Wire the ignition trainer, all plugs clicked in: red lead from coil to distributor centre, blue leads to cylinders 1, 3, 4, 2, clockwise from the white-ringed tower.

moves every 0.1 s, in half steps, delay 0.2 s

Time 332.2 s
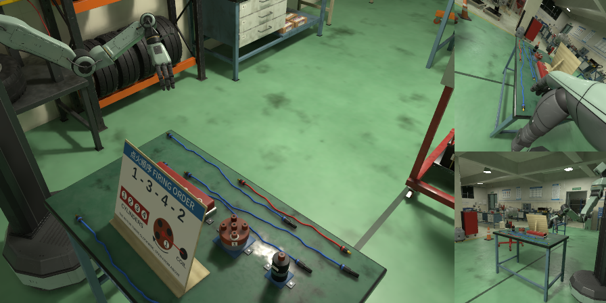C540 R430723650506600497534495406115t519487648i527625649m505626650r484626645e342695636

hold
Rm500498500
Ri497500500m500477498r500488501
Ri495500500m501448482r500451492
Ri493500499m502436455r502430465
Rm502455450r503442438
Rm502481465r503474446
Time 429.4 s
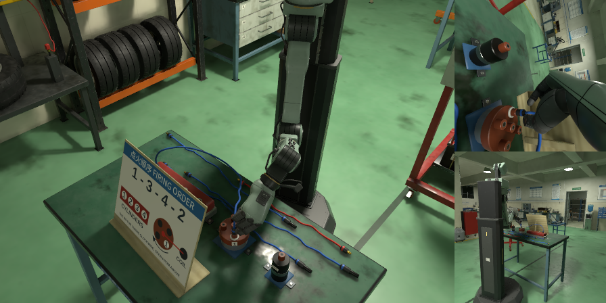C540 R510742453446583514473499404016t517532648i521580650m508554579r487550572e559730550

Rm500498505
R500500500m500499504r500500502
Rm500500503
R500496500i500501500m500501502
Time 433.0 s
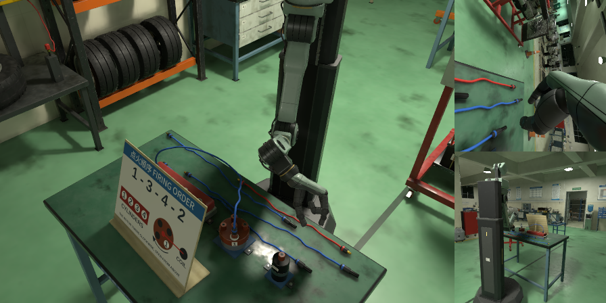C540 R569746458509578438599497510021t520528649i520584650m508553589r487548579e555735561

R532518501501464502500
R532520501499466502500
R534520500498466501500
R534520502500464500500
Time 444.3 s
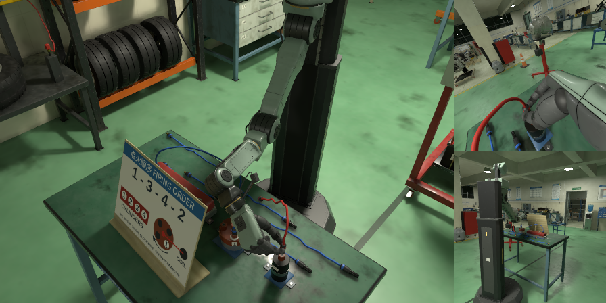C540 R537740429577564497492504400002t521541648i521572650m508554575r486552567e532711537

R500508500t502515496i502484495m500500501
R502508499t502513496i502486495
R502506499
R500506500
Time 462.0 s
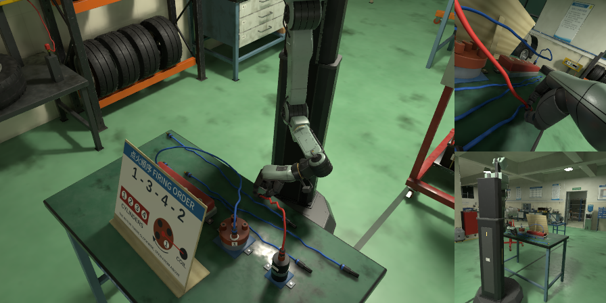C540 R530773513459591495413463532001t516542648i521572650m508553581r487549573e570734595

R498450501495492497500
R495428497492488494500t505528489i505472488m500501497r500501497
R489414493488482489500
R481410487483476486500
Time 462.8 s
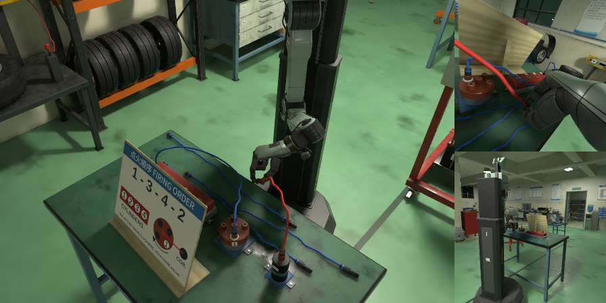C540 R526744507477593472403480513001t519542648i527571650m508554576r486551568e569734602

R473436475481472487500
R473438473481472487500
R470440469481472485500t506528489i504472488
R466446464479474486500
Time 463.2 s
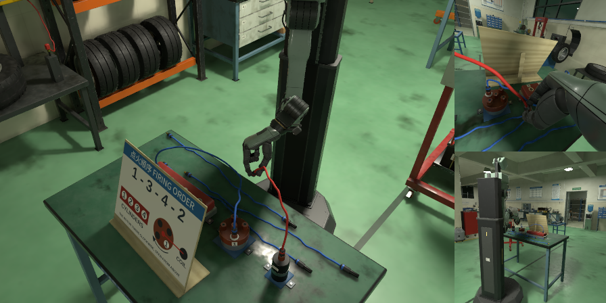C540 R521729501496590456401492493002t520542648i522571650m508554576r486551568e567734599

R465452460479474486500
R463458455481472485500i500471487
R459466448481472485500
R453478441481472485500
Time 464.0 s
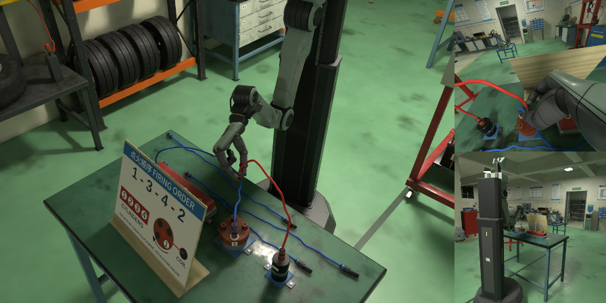C540 R505714477539570441413507451002t521542648i525571650m508554576r486551567e549729581

R461568449483478486500
R477584465488484489500
R493594485
R507592496
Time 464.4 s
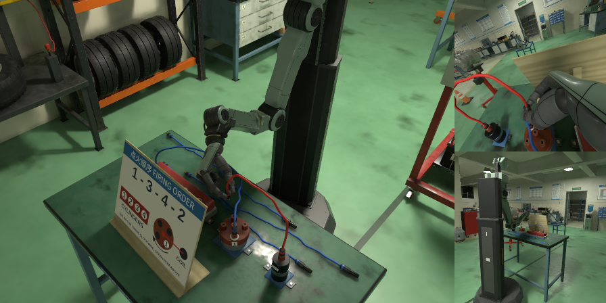C540 R497726466556558442424509435002t522541648i523571650m508554576r486551567e541726578

R516580499500502500500
R523564499
R529548499t501529488
R525528499
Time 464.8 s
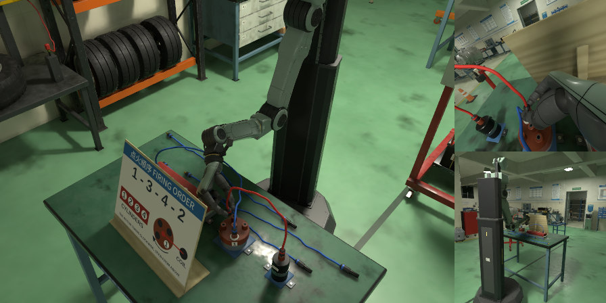C540 R499743465557558441424509435002t522541648i523571650m508554576r486551567e546729582

R514512498
hold
hold
R498500501
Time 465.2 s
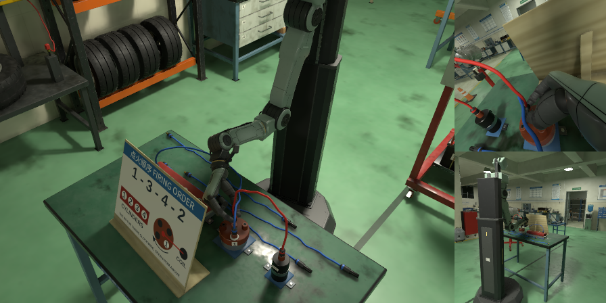C540 R503747465556558441424509436002t520542648i523572650m508554576r486551567e548730583

hold
R500500500501500502500
R502504501500500508500
R504506501503500516500
R504508499502500512500
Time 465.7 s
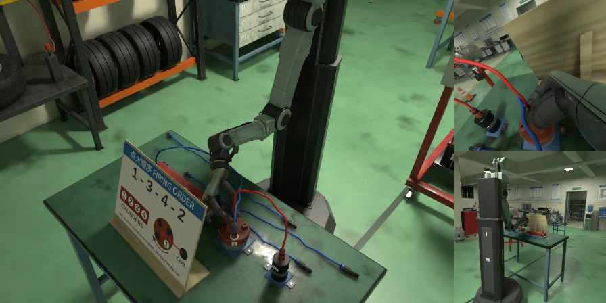C540 R502747465556559441424508436002t520542648i523572650m508554576r486551567e549730584

R504508499
R502508499
R500506500
R500508500
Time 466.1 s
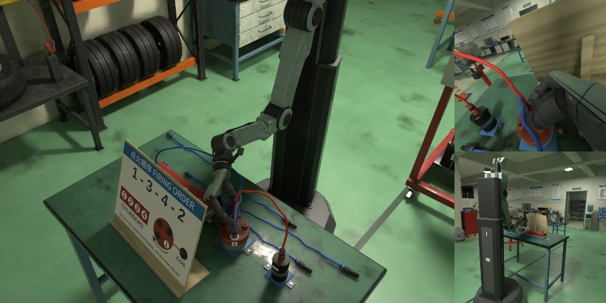C540 R503749465552563442424503436002t520542648i523572650m508554576r486551567e550730584

R501508502
R500510500
R500512500
R500514500
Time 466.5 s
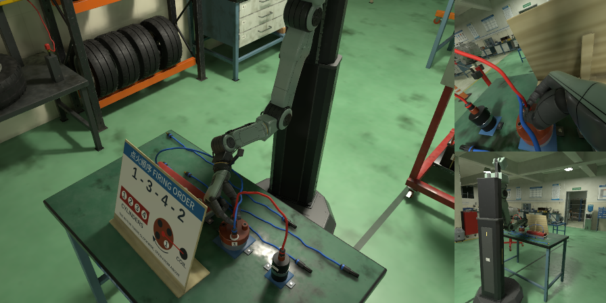C540 R503750465552562441423503436002t520542648i523572650m508554576r486551567e550730585

R502516499
hold
hold
R502510499502500501500
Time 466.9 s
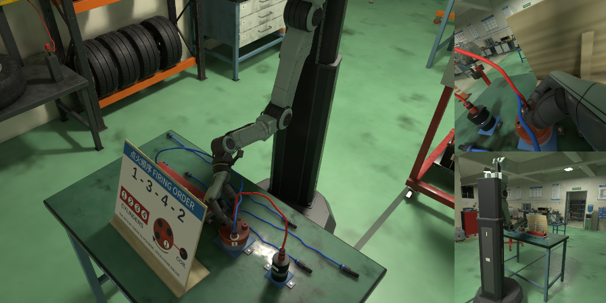C540 R503751465552562441423503436002t521542648i523571650m508554576r486551567e550730585

hold
hold
R502506499
R500502500t502522492i503477491
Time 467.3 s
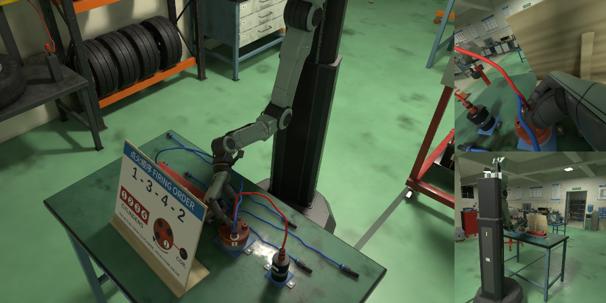C540 R503751465551563441423502436002t521542648i523571650m508554576r486551567e550730585

Rt501508498i501492498
Rt500499500i499500500
Ri499501500
hold
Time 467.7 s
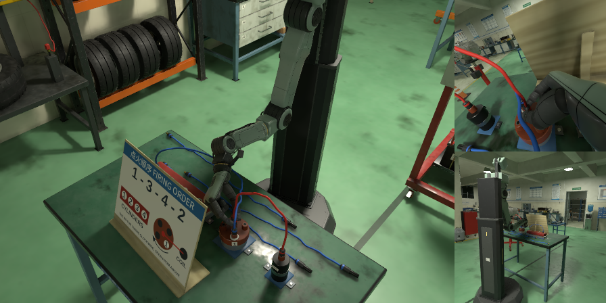C540 R503751465551563442423503436004t521540648i523573651m508554576r486551567e550730585

Rt500500499i500500499
Rt500498500i500502500
Rt500497500i499503500
R501500498501500502500t500497500i499503500
R501496498509500510500i499501500m500499504r500499503
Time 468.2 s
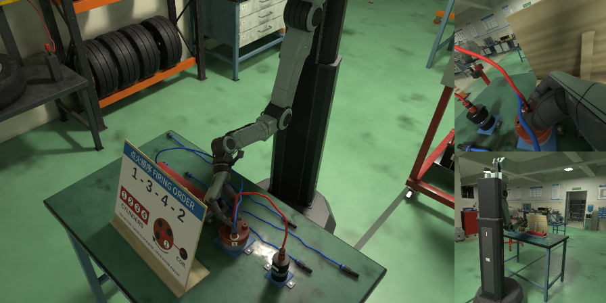C540 R503752465551563442423503436008t521538648i523575650m508554576r486551567e550730585

R501492498520500517500t499499501i499500500m500499508r500498507
R503490495525500520500m500498509r500497508
R504490493525500522500i499500500m500500507r500498507
R502492493523498522500t499500500m499500505r500500505
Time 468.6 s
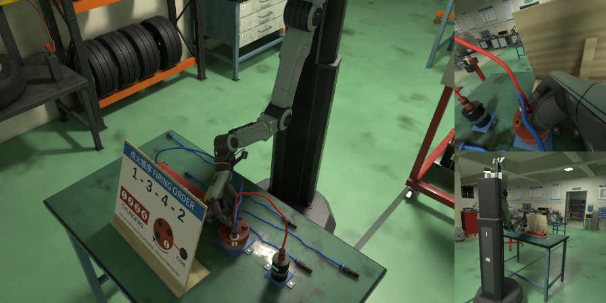C540 R503751465544575450423503436010t520536649i521577650m508552584r487549574e550729582

R503492495525498522500r500500503
R503492495525500522500m500500502r500500502
R505492494523500522500
R505496494525498522500
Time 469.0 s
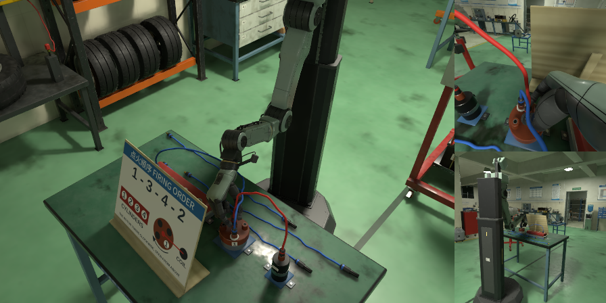C540 R503750464530589466423502436010t519536649i521577650m508552588r487548579e550728576

R505496494525498522500t500502500i500498500m500500501
R505498494525500522500t500505499i500495499m499500500
R505498494523500520500t500502500i500498500m500500501
R505498494514500512500t500501500
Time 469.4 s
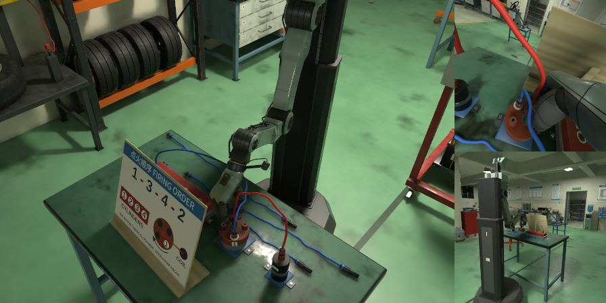C540 R503749464515598483423501436007t519537649i521575650m508552589r487548579e550725568

hold
hold
Rt500503500i500497500
Rt501506500i501494500
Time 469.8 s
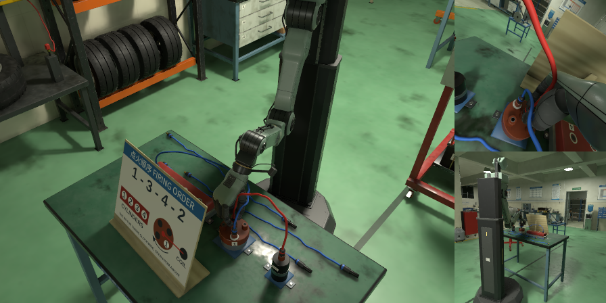C540 R503749464509599489423500436007t519537649i521575650m508552590r487548579e551724566

Rt501501500i501494500
Rt501507498i501493498m500500499
Rt502519494i503481493m500500497r500501498
Rt503530489i505472488m500499496r500500496
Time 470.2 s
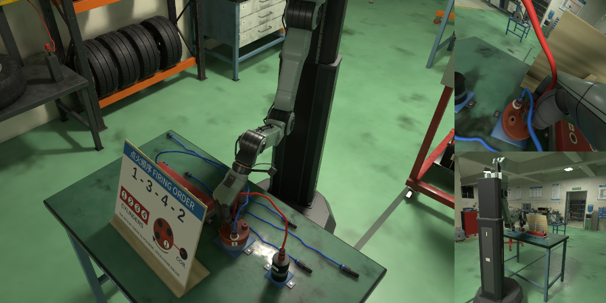C540 R503749464509599489423500436004t519538649i521571651m508552590r487548579e551724566

Rt504534487i506469486m500500496
R500502500t504533487m500500496r500500497
R500504500m500500496r500500497
R500510500m500500496r500500497
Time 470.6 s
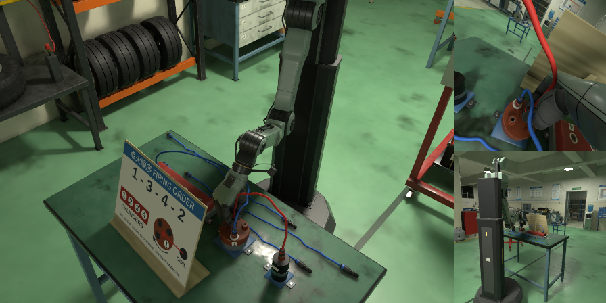C540 R503749464509599489423500436002t519540649i521570650m508552585r487548575e551724566

R500516500m500500496r500501497
R500522500m500500496r500501497
R500526500
R500530500m500501497r500501497
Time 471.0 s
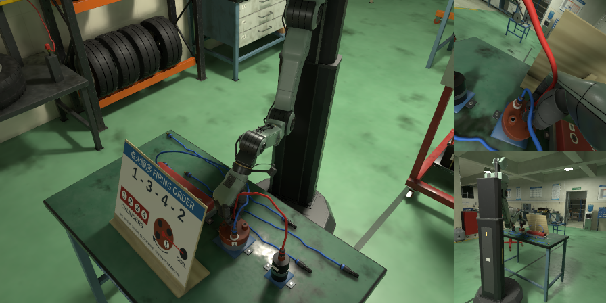C540 R503750464509599488423500436001t519541649i521570650m508552580r487549571e551724566

R499532498
R500532500
R500536500m500501498r500502498
R499538498
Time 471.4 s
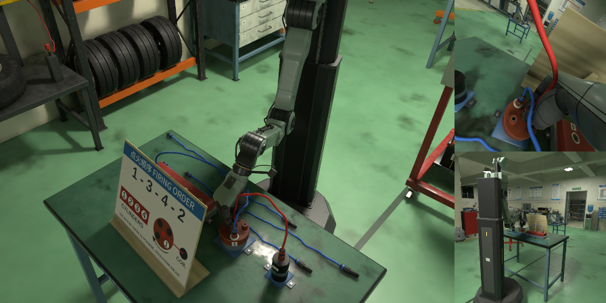C540 R503751464509599488423499436002t519541649i521570650m508553577r487550569e551725567

R499540498
hold
hold
hold
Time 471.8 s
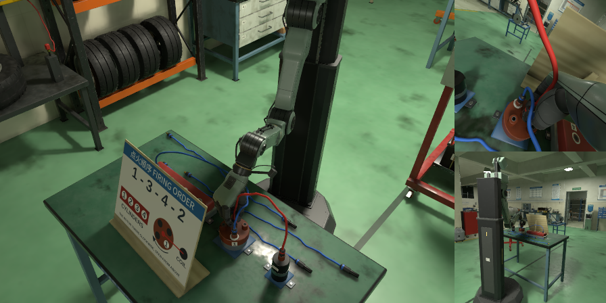C540 R503751463509599488423499436003t519540649i522569650m508554575r487552567e551725567

hold
R500530500
R500520500
R500510500
R502500499
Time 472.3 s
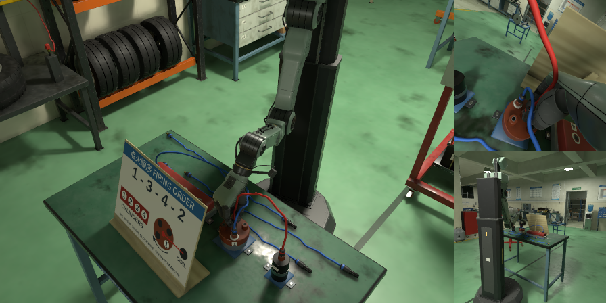C540 R503751463509599488423499436003t519540649i522569650m508554575r487552567e551725567

R502494499
R500488500
hold
hold
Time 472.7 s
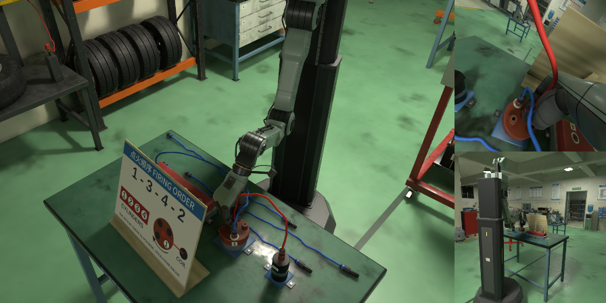C540 R503751463509599490423501436003t519540649i521570650m508554575r487552567e551725566

hold
R500504500
R500518500
R501522502
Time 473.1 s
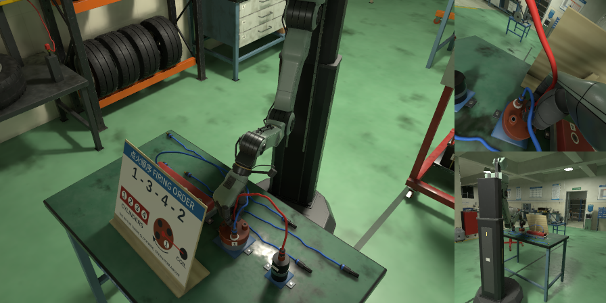C540 R503750463509599489423500436003t518540649i521570650m508554575r487552567e551724566

R500526500t505532488
R500520500t504524491i504479491m500500502r500498503
R500512500t502512497i501491497m500498509r500498506
R500508500t501499500i499504500m499500509r500497510
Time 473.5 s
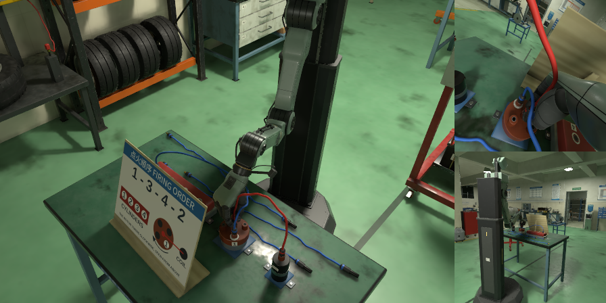C540 R503751463509599488423499436003t518540649i521569650m508554575r487552567e551724567

R500502500t501500500i499503500m499499510r500500508
R499490502t502498500i499506500m500500506r500499506
R497476505t502494499i499509500m500499504r500499503
R495460506t501492499m500500502r500499502
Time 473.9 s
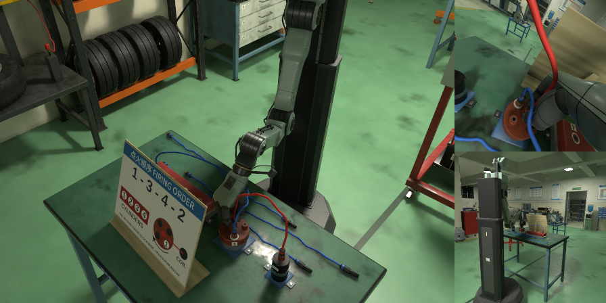C540 R503751463509599489423500436006t518538649i521573650m508553587r487550577e551724566

R494448508t501492499
R493444511
R491450511
R494470508
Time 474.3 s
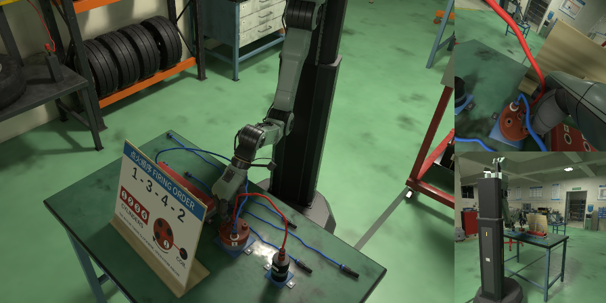C540 R502741465509599489423500436018t520530648i520581650m508552590r487548580e549723564

Rt500500501
Rt499501501
Rt499502501
Rt500503500
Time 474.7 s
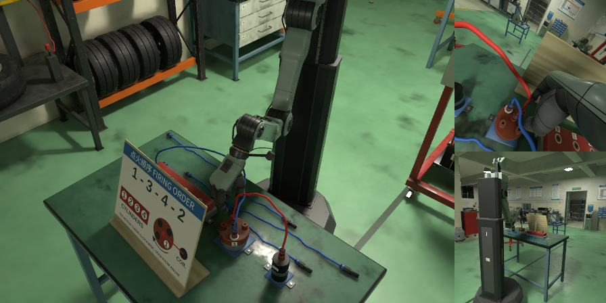C540 R501735466509599489423500436019t520528648i520581650m508552590r487549580e548722562

Rt500502500
hold
Rt500501500
Rt500501500
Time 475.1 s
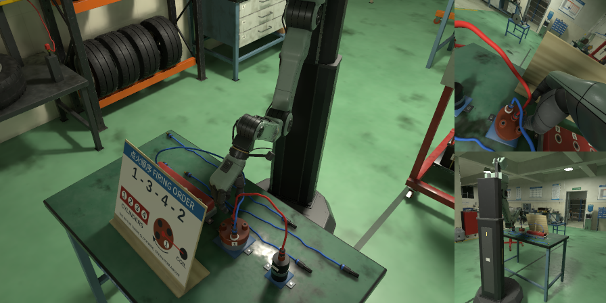C540 R501735466509599489423500436017t519531649i520581650m508552590r487549580e548722562

hold
hold
hold
R500494500501500502500
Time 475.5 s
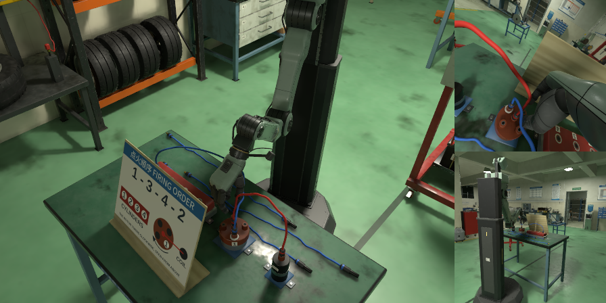C540 R501735466509599489423500436016t519531649i520581650m508552590r487549580e548722562

R499472502t500497500i499503500
R497448509501498502500
R484444538502498506500
R472454565504498507500i500501500
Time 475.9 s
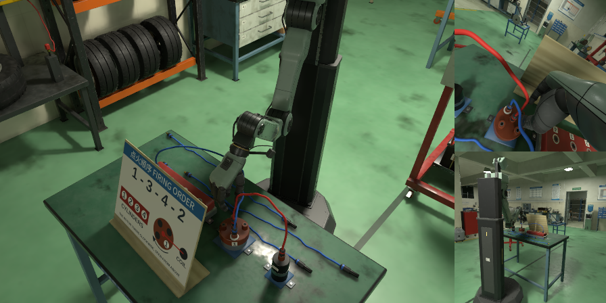C540 R501729467508599490423499436019t519529649i520583650m508552590r487549580e547721561

R463474584504498507500
R460490594507498508500
R458500596507498510500
R458502596508498512500
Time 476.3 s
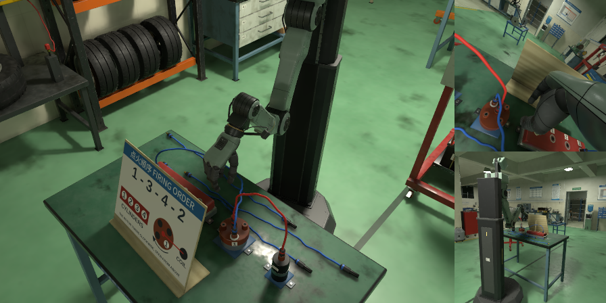C540 R493723484502600492424496435020t519529649i520584650m508552590r487549580e545724567

R458502596510498512500
R458502596510498512500
R460502596510498514500
R460502596510500514500
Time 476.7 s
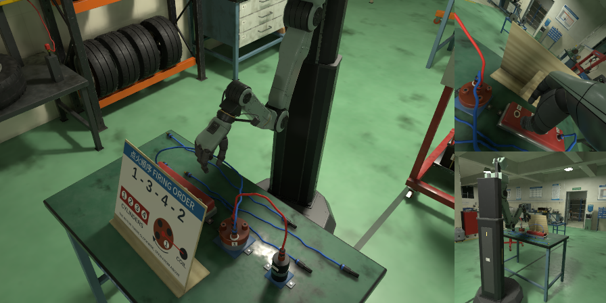C540 R483723505493600497426493433020t519529649i520584650m508552590r487549580e546728578

R458502596512500513500
R458502594512500513500
R458500594513500515500
R460502594515500514500
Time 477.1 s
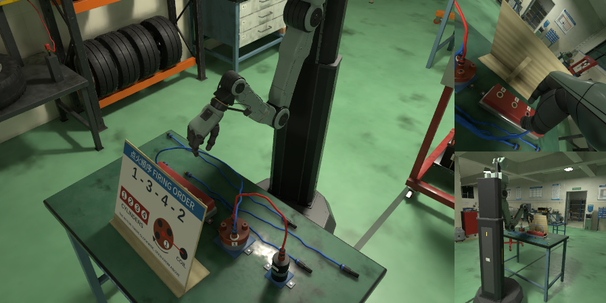C540 R474723527483598504427490432020t519529649i520584650m508552590r487549580e548730588

R460502594514500512500
R460502594516500512500
R460504594517502514500
R459508592516502512500
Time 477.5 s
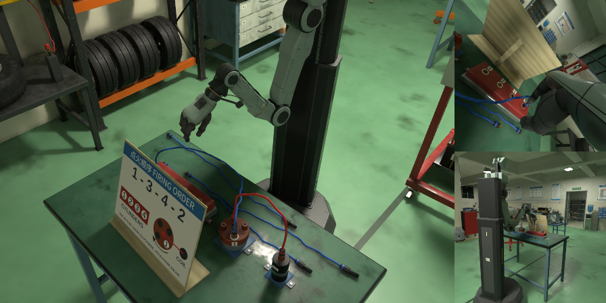C540 R464723548473595514429490430020t519529649i520584650m508552590r487549580e549732595

R459514592516502512500
R458522590516502512500
R460532589516502512500
R462538587516502510500
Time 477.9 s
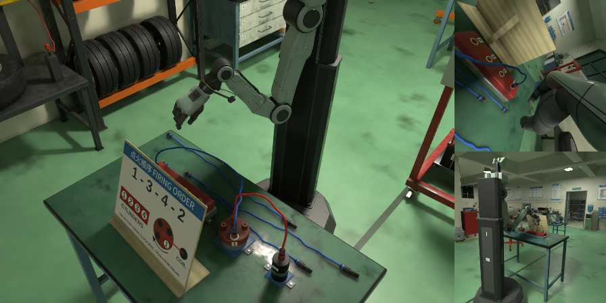C540 R454726569465590525429492430020t519529649i520584650m508552590r487549580e553733600

R464550582517504509500
R466558575517504509500
R469570570515502508500
R471576563514502506500
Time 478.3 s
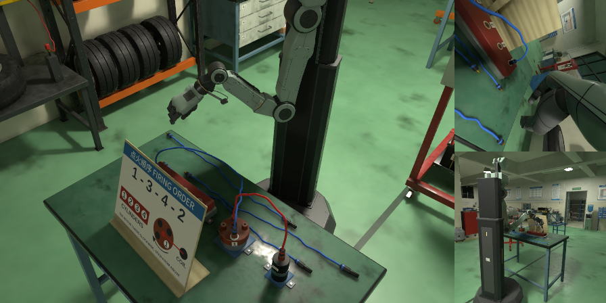C540 R446736588460584536428495431020t519529649i520584650m508552590r487549580e559734604

R473576556514502506500
R475572549512502507500
R479566540508502506500
R483558532507502504500
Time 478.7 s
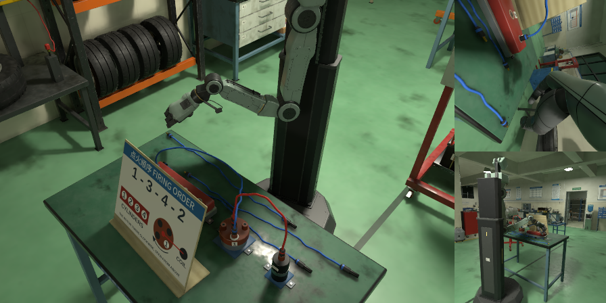C540 R439752602457579545427499432020t519529649i520584650m508552590r487549580e564734606

R487550521
R490542514
R494526506
hold
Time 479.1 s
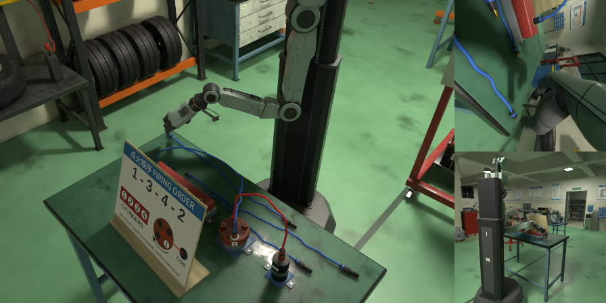C540 R436763607456576548426500432020t519529649i520584650m508552590r487549580e565734606

hold
hold
R491518511t500499500i499501500
R481536520t500502500i500498500
R483538520t500504499i500496499
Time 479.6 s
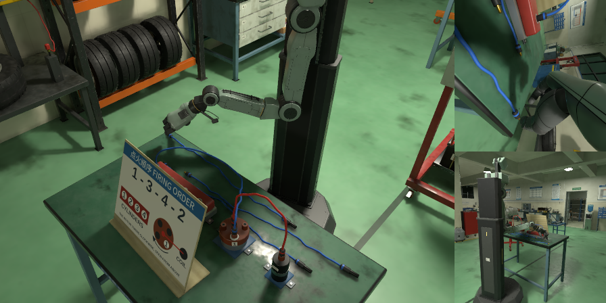C540 R436765608456576548426500432020t519529649i520584650m508552590r487549580e564734606

R489532512t501508499i501492499m500500497r500500497
R494522508t500502500i500498500m500500501r500499500
R497516505t500504499i500496499m500500499r500500499
R500514500t500498501i500501501m500500502r500500502
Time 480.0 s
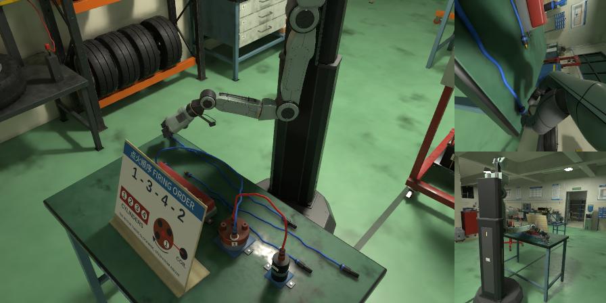C540 R432773612456576548426500432012t520534648i520579649m508552588r487549578e562734606

R500512500t500502500i500497500m500501500r500501500
R500506500t500507499i501493499m500500497r500501497
Rt500499500i500502500m500500501r500500501
Rr500499502
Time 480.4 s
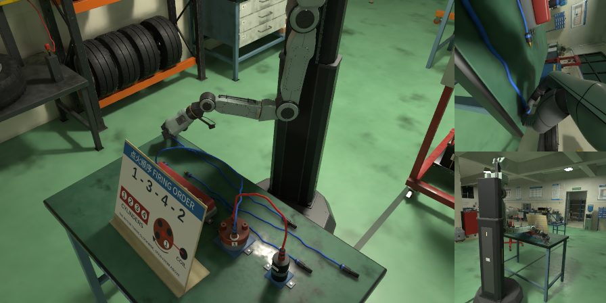C540 R432775612456576548426500432012t520534648i520578650m508553589r487549579e562734606

R502504499499500498500i499506501m500500502
Ri499506501
Rt500501500i500502501
Rt500505500i500497500
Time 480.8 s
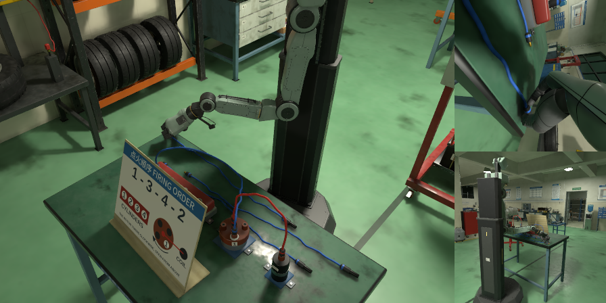C540 R432775612456576547426500432013t519533648i520579650m508552590r487548580e563734606

R500504500
Rt500504500i501495500
Rt500503500
Rt500503500i501495500
Rt500503500i501494500
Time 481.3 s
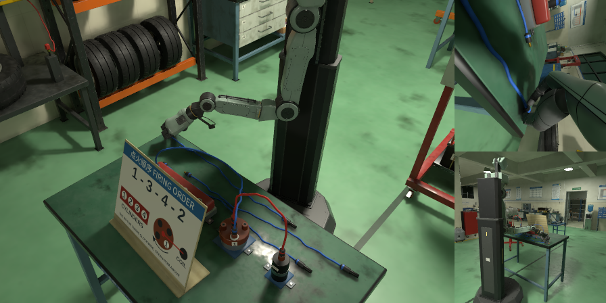C540 R432775612456576547426499432007t519538648i520577650m508552590r487548580e562734606

Rt500503500i501494499
Rt500501500i501492499
Rt501509497i502487496m500500499r500501498
Rt502520493i504478492m500500496r500500496
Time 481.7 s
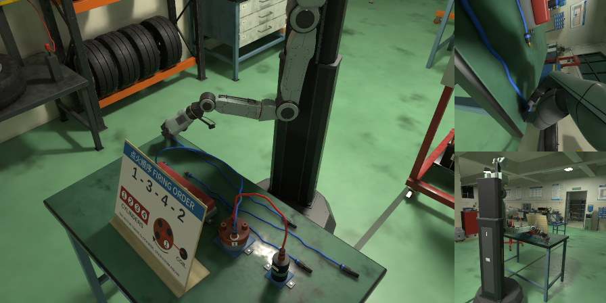C540 R432775612456576547426499432004t520540649i521574651m508552590r487548580e562734606

Rt504529488i506470487
Rt503529488m500500496r500500496
Rm500500496r500500497
Rm500500496r500500497
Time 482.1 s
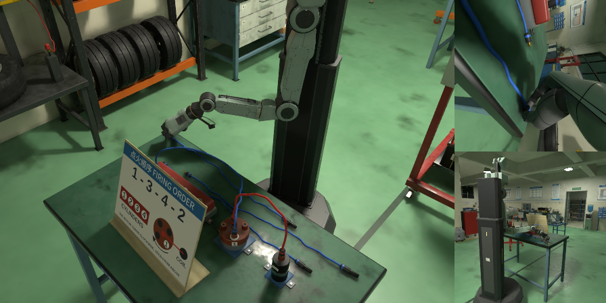C540 R432775612456576547426499432001t520542648i521572650m508552586r487548576e562734606

Rm500500496r500501497
hold
Ri506470487m500500496r500501497
hold
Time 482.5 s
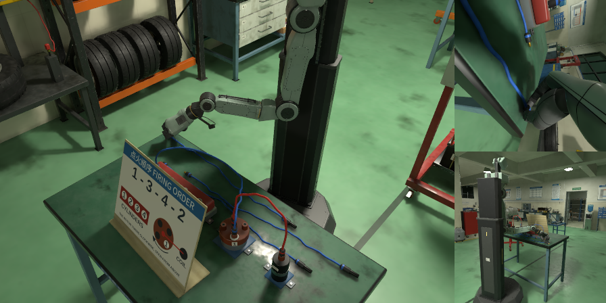C540 R432775612456576547426499432001t519543648i521572650m508553581r487549572e562734606

Rm500500497r500501497
Rm500501498
R502500499
R502476499499504496500t504528489m500501499r500502499
